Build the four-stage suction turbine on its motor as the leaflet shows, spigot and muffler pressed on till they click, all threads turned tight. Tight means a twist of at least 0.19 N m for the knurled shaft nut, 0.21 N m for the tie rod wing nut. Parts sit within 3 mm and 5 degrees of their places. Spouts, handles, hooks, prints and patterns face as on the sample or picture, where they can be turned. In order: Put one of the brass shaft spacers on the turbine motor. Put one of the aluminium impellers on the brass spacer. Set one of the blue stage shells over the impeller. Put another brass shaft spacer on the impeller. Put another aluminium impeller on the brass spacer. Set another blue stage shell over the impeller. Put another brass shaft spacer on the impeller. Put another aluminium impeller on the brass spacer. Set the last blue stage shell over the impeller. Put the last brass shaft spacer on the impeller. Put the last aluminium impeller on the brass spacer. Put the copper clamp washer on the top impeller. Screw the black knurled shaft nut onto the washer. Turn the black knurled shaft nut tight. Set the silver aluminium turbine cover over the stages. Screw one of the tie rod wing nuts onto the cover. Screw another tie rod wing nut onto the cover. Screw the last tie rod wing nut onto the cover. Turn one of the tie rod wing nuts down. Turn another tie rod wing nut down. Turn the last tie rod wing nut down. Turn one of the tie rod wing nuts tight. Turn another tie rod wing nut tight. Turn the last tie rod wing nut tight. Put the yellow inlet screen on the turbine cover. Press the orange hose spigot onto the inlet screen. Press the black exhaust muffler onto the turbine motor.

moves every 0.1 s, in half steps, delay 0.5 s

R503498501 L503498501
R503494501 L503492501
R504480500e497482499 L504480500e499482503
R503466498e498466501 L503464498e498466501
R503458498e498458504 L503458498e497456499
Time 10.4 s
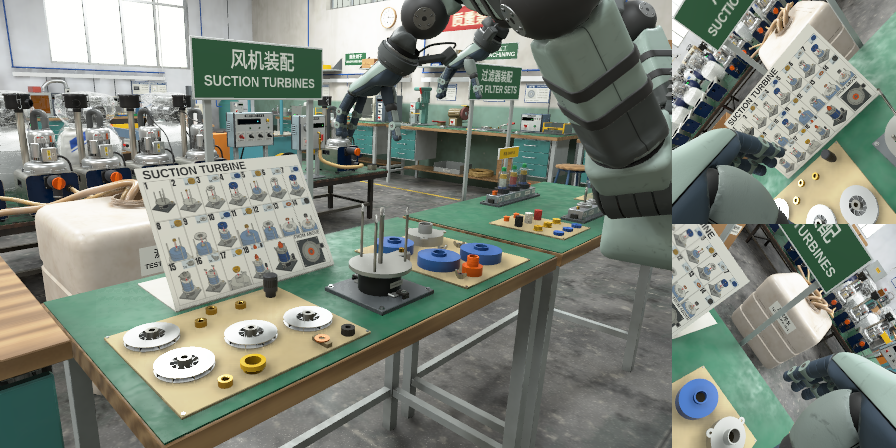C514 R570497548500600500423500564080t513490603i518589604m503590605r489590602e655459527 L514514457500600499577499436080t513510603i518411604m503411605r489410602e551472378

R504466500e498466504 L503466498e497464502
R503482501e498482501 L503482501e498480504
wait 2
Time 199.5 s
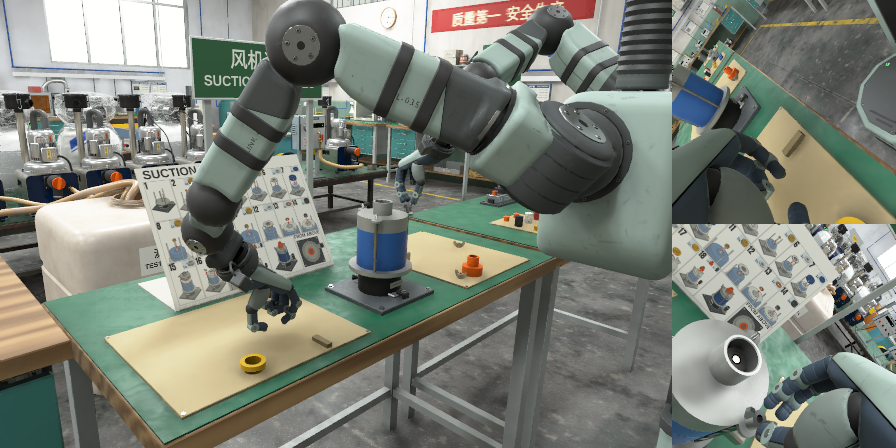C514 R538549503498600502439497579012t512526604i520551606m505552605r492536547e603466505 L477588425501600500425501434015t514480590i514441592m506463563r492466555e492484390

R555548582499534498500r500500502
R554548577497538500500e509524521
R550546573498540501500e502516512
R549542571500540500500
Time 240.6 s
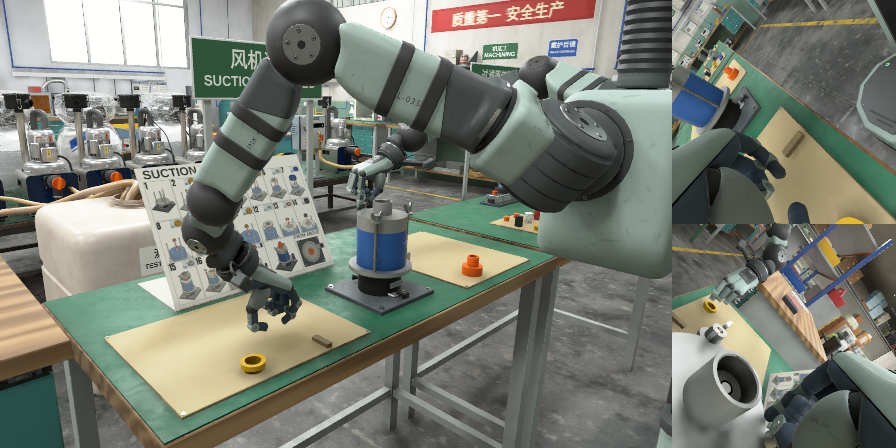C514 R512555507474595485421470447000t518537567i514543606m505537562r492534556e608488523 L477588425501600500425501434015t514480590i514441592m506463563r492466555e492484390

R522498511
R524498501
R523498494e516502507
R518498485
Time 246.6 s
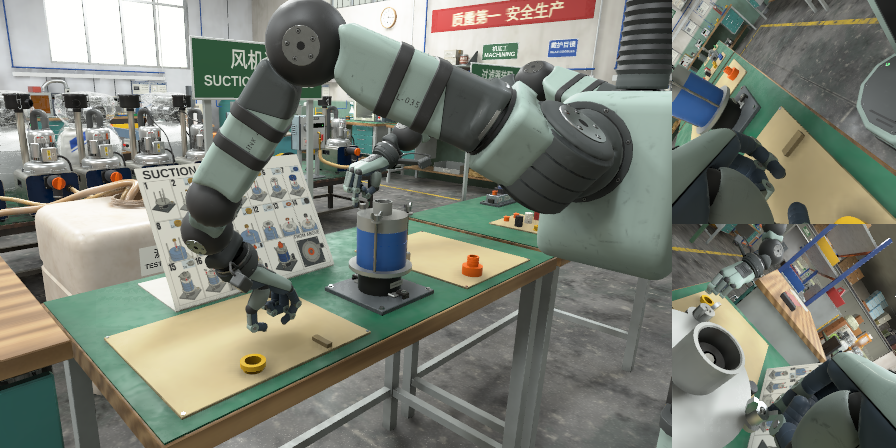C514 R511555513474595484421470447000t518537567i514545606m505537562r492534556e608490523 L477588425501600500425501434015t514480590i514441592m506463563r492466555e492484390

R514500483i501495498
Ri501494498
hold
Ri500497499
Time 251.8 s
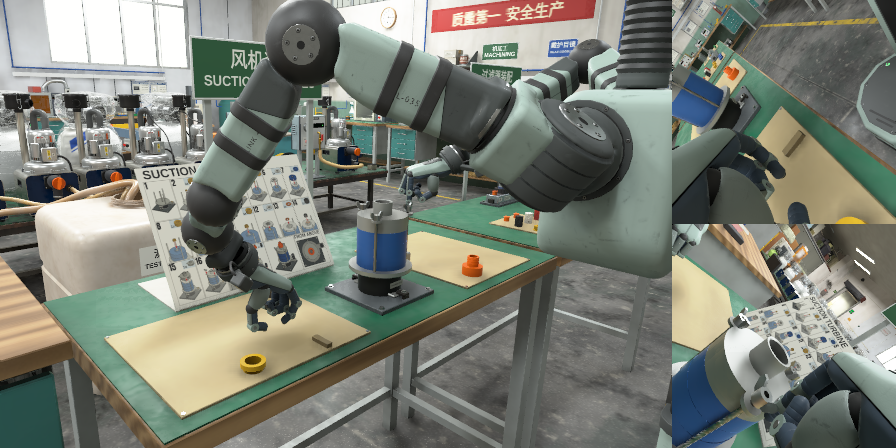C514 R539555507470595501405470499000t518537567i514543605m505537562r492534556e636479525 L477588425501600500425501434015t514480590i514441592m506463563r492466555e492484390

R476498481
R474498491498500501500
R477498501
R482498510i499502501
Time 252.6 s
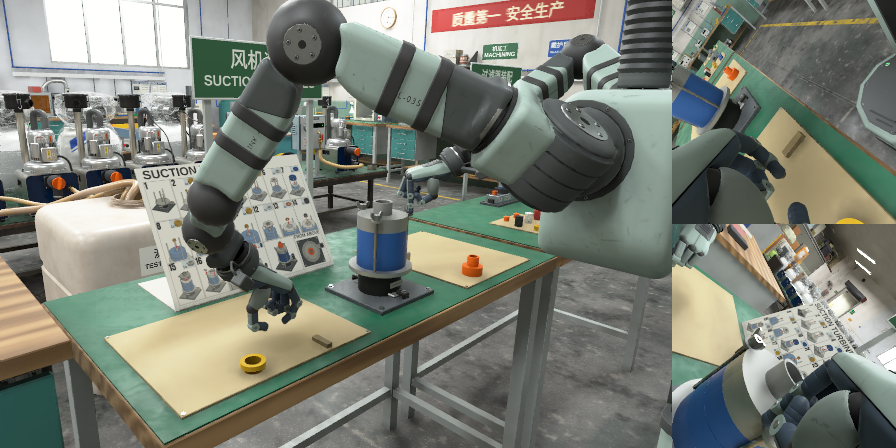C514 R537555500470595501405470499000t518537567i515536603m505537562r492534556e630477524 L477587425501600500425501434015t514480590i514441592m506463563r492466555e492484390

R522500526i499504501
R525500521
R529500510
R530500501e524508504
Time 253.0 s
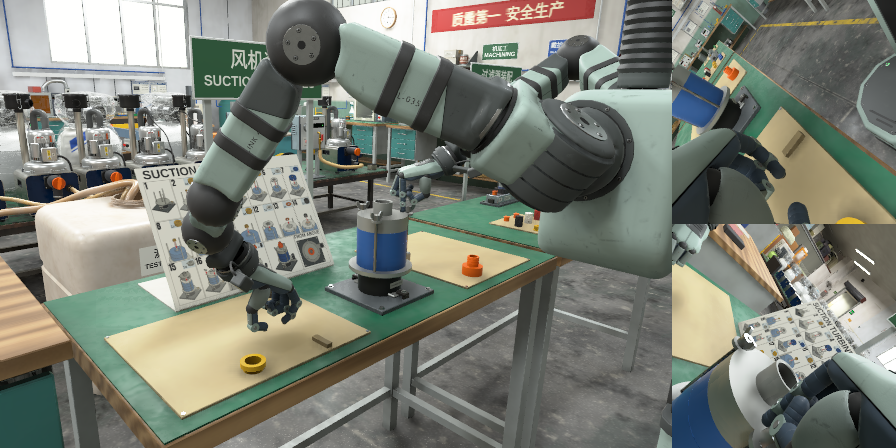C514 R534555502469595500405469499000t518537567i515537603m505537562r492534556e629477524 L477587425501600500425501434015t514480590i514441592m506463563r492466555e492484390

R525498492e518508503
R518500485i500496499
R512500477
R505500472i501494498
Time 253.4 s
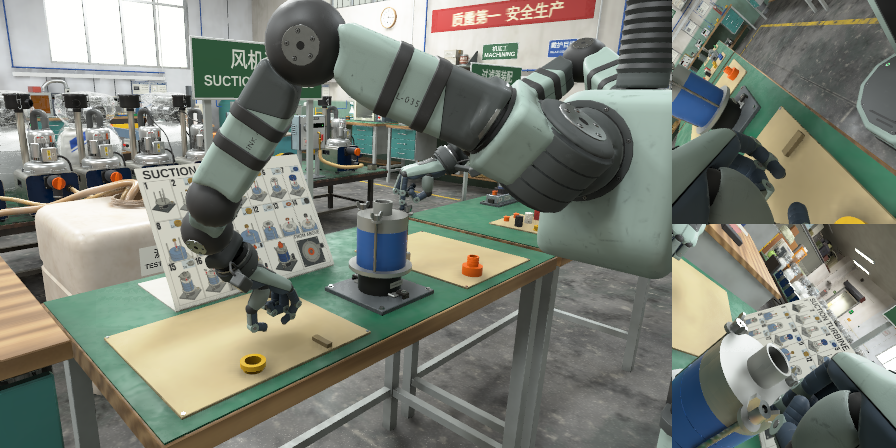C514 R536555507469595501405469499000t518537567i514544605m505537562r492534556e633478525 L477588425501600500425501434015t514480590i514441592m506463563r492466555e492484390

R496500467
R486500465
R478498474i499502500
R475498482i499503501
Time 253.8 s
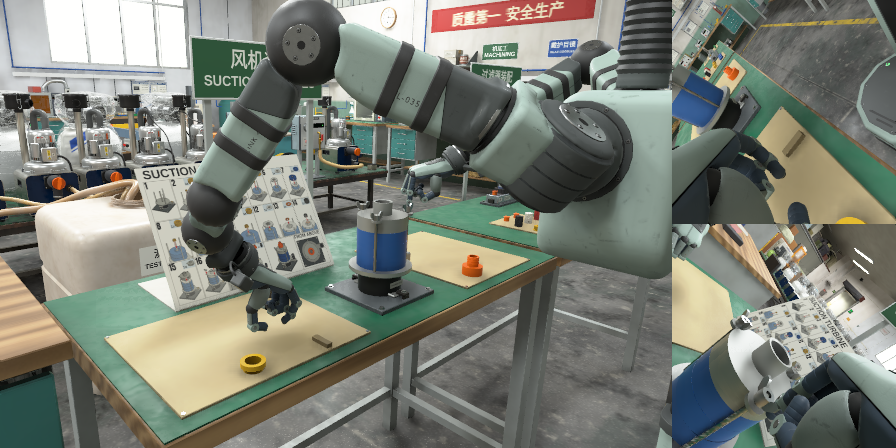C514 R541555506469595501405469500000t518537567i514545606m505537562r492534556e637479525 L477588425501600500425501434015t514480590i514441592m506463563r492466555e492484390

R475500495
R478500505i499505502
R486500514i499503501
R494500521
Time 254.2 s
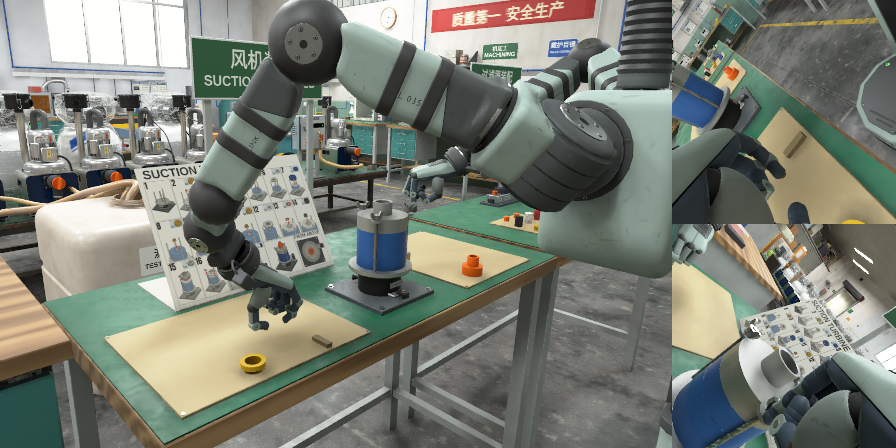C514 R540555502469595501405469500000t518537567i515538603m505537562r492534556e634478525 L477587426501600500425500434015t514480590i514441592m506463563r492466555e492484390

R502500524i500501500
R510500525i500497499
R519498526i500499500
R524498522i501494498
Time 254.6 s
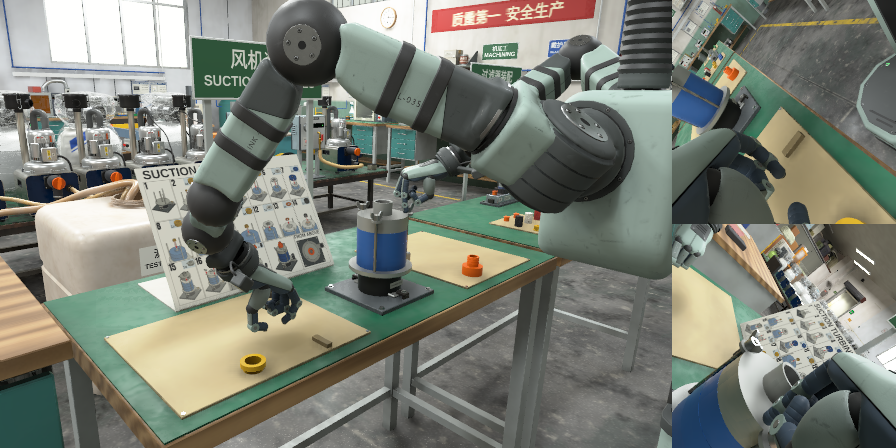C514 R535555500469595500405469499000t518537567i515539604m505537562r492534556e629477524 L477587425501600500425501434015t514480590i514441592m506463563r492466555e492484390

R527500514i501496498
R529500504i501494497
R527498495i501494497
R523498486
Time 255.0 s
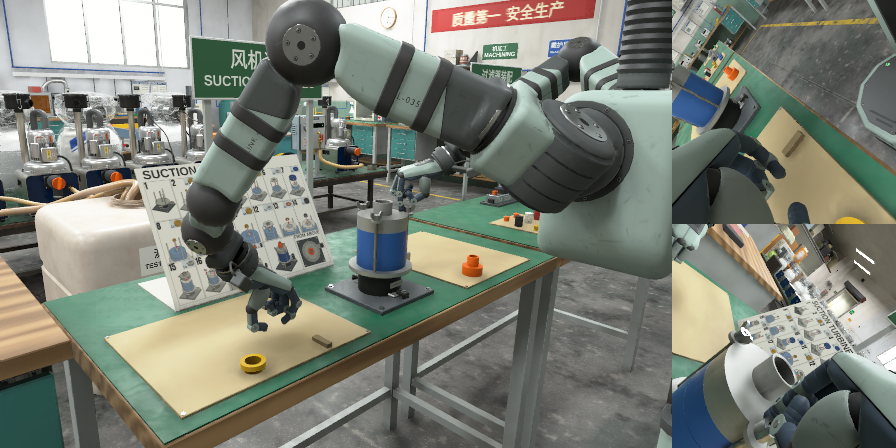C514 R534555504469595500405469499000t518537567i515540604m505537562r492534556e630478524 L477588425501600500425501434015t514480590i514441592m506463563r492466555e492484390

R515498480i502492497
R507500474i501494498
R497500471i501493497
R490500472i500493497
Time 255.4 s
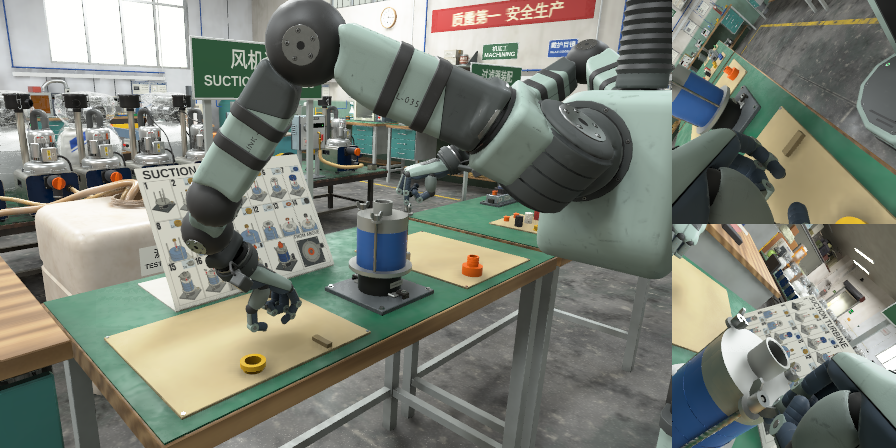C514 R538555508469595501405469500000t518537567i515539604m505537562r492534556e636479525 L477588425501600500425501434015t514480590i514441592m506463563r492466555e492484390

R482500478i501494497
R477500485i501497498
R476500496i501496497
R477500504i501498498
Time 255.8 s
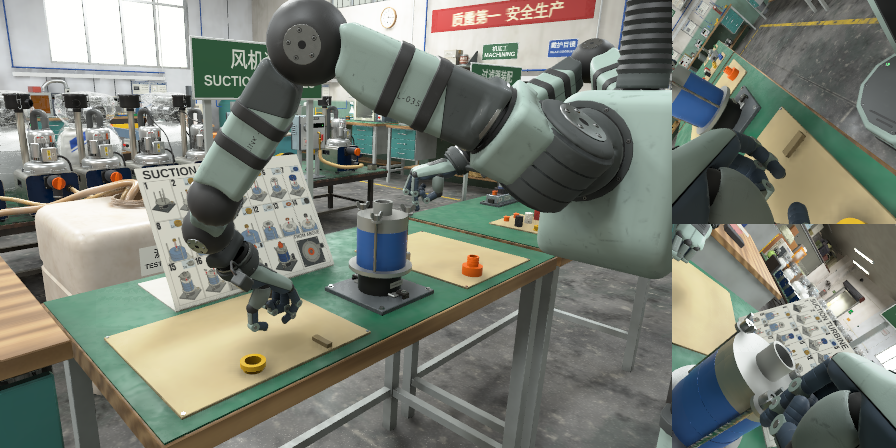C514 R541555504469595501405469500000t518537567i517533601m505537562r492534556e637478525 L477587426501600500425501434015t514480590i514441592m506463563r492466555e492484390

R483498511i500501500
R493498516i498506504
R501498523i498509505
R509498526i498510505
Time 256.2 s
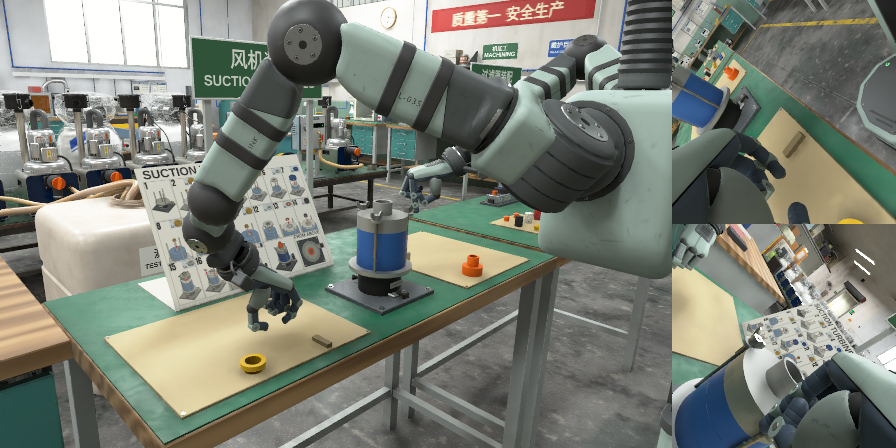C514 R538555500469595500405469499000t517536568i517529600m505537562r492534556e631477524 L477587425501600500425501434015t514480590i514441592m506463563r492466555e492484390

R514500530i499505502e523514509
R520500525i499503501e526514510
R527500517i499503501
R530498508
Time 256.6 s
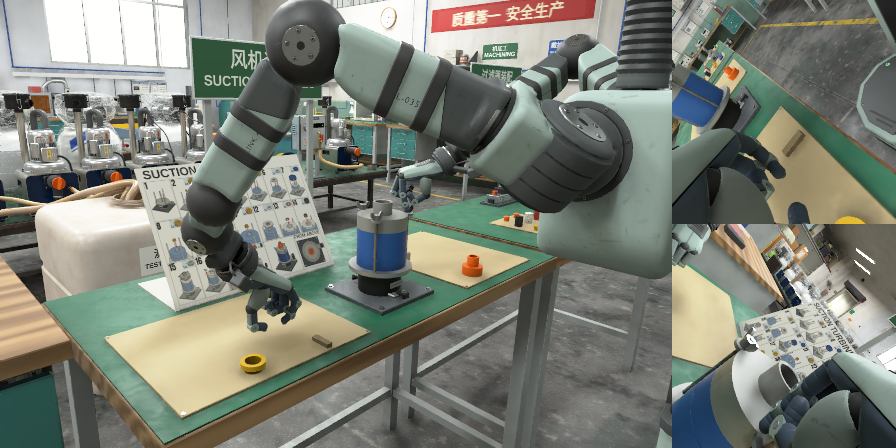C514 R534555501469595500405469499000t518537568i516530599m505537562r492534556e628477523 L477588425501600500425501434015t514480590i514441592m506463563r492466555e492484390

R528500500
R524500491
R517500483
R512500477
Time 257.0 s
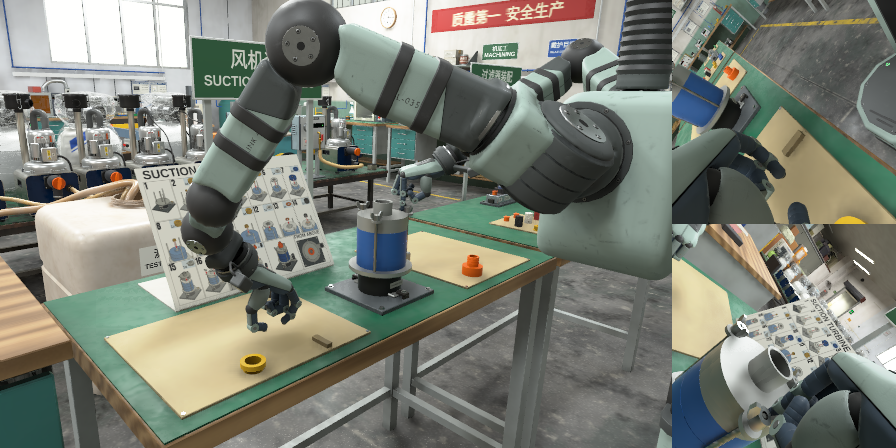C514 R535555506469595500405469499000t518537567i514541605m505537562r492534556e632479525 L477588425501600500425501434015t514480590i514441592m506463563r492466555e492484390

R503500472i501496499
R493500467i501496499
R486500462i501495499
R478500464
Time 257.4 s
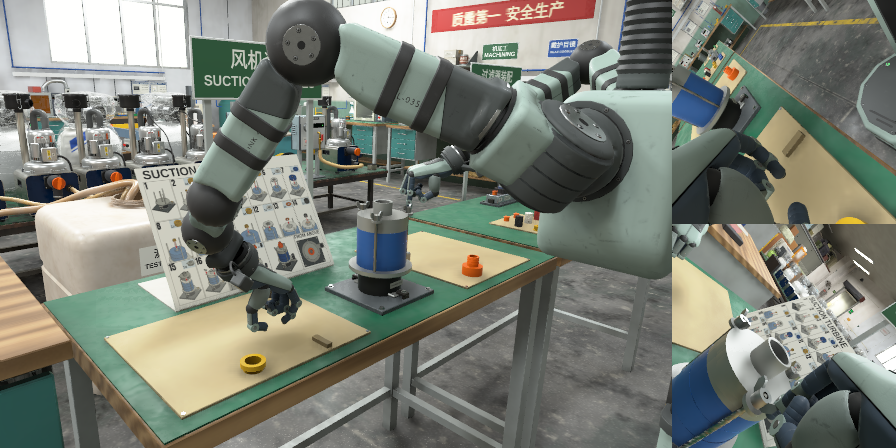C514 R540555507469595501405469500000t518537567i514545606m505537562r492534556e637479525 L477588425501600500425501434015t514480590i514441592m506463563r492466555e492484390

R473498481
R473500496i499503501
R481500508i499504502
R487500516i499505502
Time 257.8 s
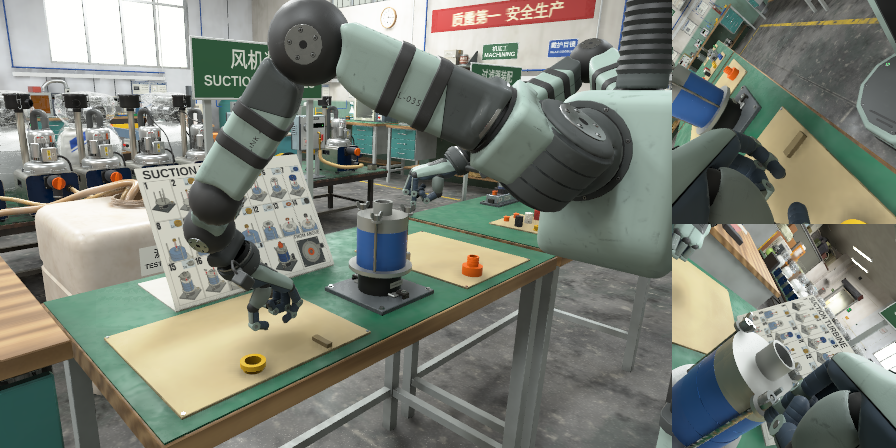C514 R541555504469595501405469501000t518537567i515540604m505537562r492534556e636478525 L477587426501600500425500434015t514480590i514441592m506463563r492466555e492484390

R495498522i499505502
R502498524
R510498525i499504501
R518498524
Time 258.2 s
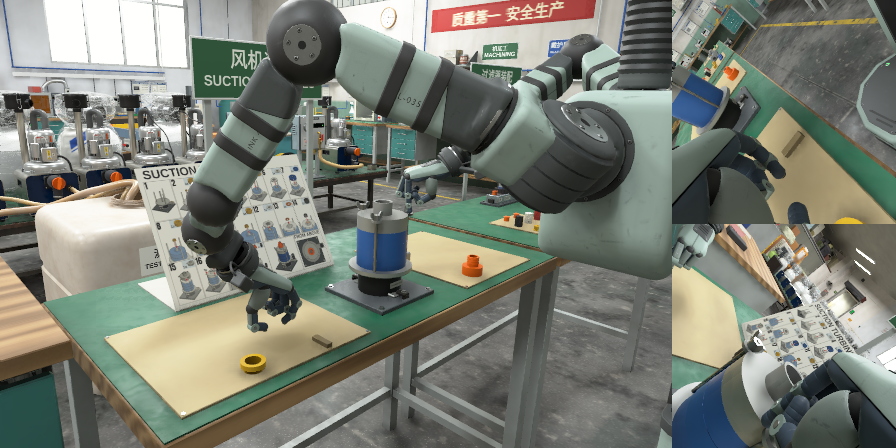C514 R536555499469595501405469499000t518537567i515535603m505537562r492534556e629477524 L477587425501600500425501434015t514480590i514441592m506463563r492466555e492484390

R524498522
R528500515i499503501
R529500504i500501500
R529500494i500501500
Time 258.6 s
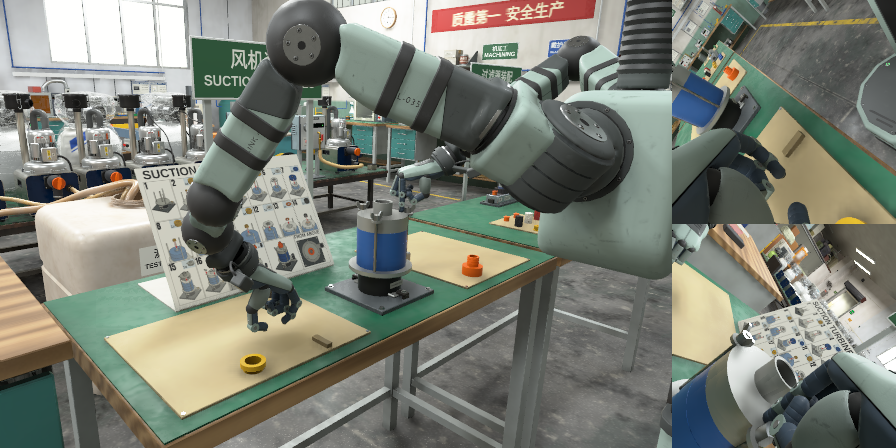C514 R534555503469595500405469499000t518537567i515539604m505537562r492534556e629478524 L477588425501600500425501434015t514480590i514441592m506463563r492466555e492484390

R521500485i500499500
R515498480i501494498
R508498478i501494499
R503498479i501493498
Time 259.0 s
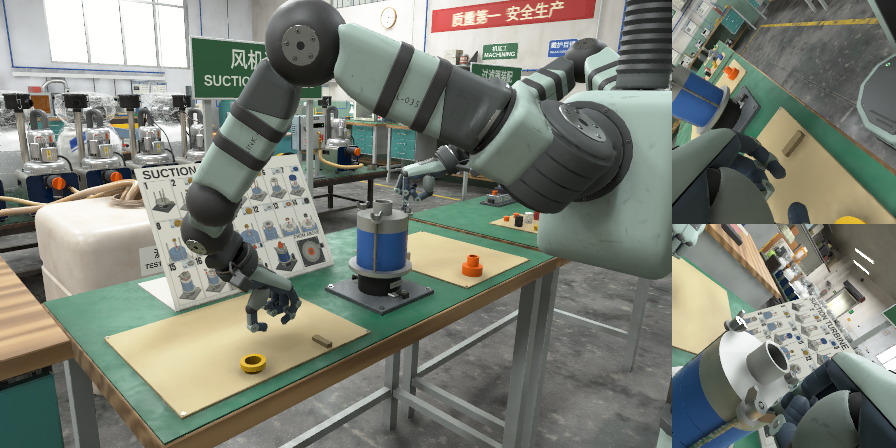C514 R537555507469595501405469499000t518537567i514542605m505537562r492534556e634479525 L477588425501600500425501434015t514480590i514441592m506463563r492466555e492484390

Ri501493498
Ri501495498
Ri500498499
hold
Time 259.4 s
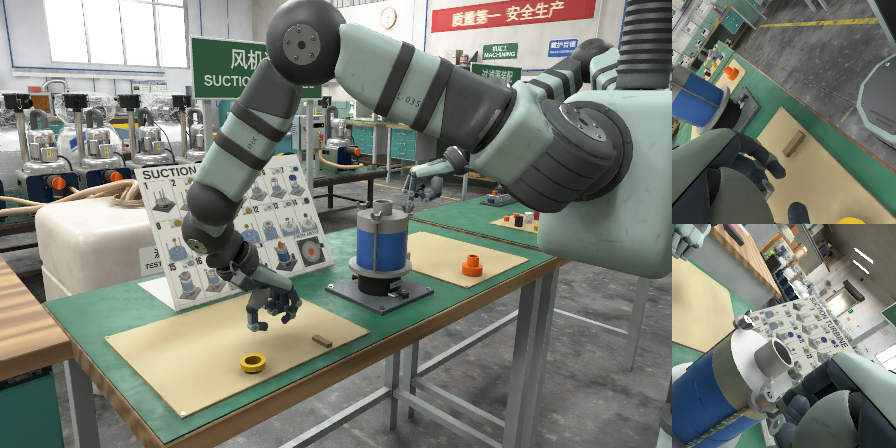C514 R541555506469595501405469500000t518537567i513546606m505537562r492534556e637478525 L477587426501600500425501434015t514480590i514441592m506463563r492466555e492484390

R500500497i499503501
hold
R498500491i499504501
R492500484
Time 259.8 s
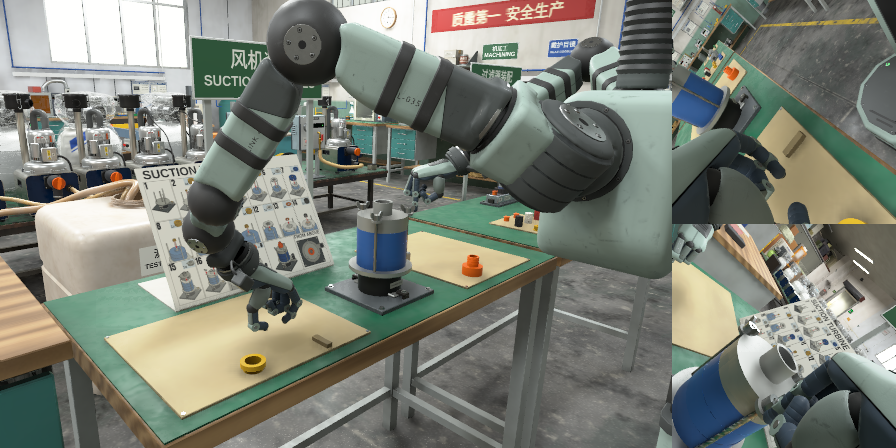C514 R541555504469595501405469500000t518537567i515539604m505537562r492534556e636478525 L477587426501600500425501434015t514480590i514441592m506463563r492466555e492484390

R483500480i500502501
R477498482
R475498489e470502499
R477498498i499504501e476504499
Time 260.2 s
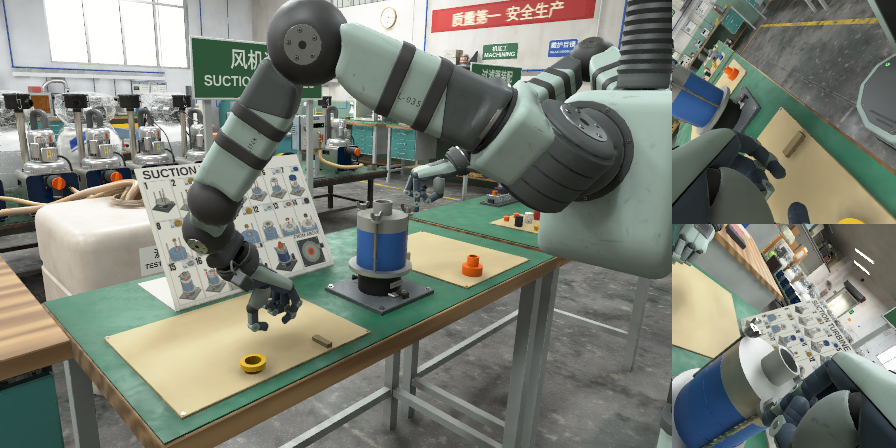C514 R541555503469595500405469499000t518537568i515537604m505537562r492534556e636478525 L477587425501600500425501434015t514480590i514441592m506463563r492466555e492484390

R481498511e486506502
R487498519
R495498522
R499498524i499506502
